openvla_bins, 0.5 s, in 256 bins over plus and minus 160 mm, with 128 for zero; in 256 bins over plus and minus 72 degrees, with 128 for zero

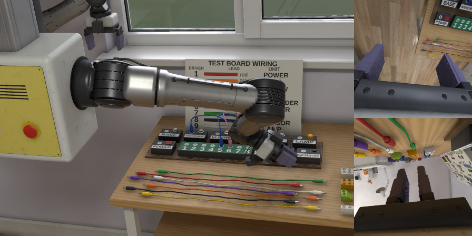R 349 127 1674, 84 54 -1, 30 -45 84, 19. L -237 -242 1808, 9 89 45, 96 4 -28, 94. Base. Camera 974, -9 -89 -45

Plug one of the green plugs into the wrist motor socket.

140 141 131 126 128 122 51 128 128 128 128 128 128 255 128 128 128
